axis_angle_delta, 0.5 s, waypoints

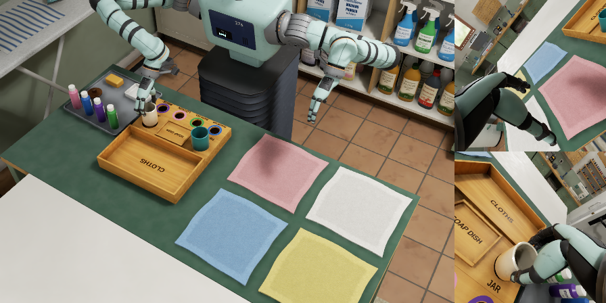R 505 -108 109, 0 0 -100, 100 1 0, 47, tips 13 6 105, 18 67 105, 3 66 105. L 342 444 236, 0 0 -100, -100 0 0, 81, tips 13 10 103, 18 -89 104, 3 -89 105. Base. Camera 1466 830 1333, -56 -36 -74, -52 85 -2

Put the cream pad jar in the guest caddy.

right position: 0.2 -0.2 -1.3; rotation: -0.17 -0.28 -0.94 0.5; gripper: 3.2; thumb: 0.1 2.0 -0.2; index: 0.0 -1.3 -0.2; middle: 0.0 -0.8 -0.2
left position: 0.0 0.0 0.0; rotation: 0.63 -0.78 0.08 0.1
base: 0.0 0.1 0.0
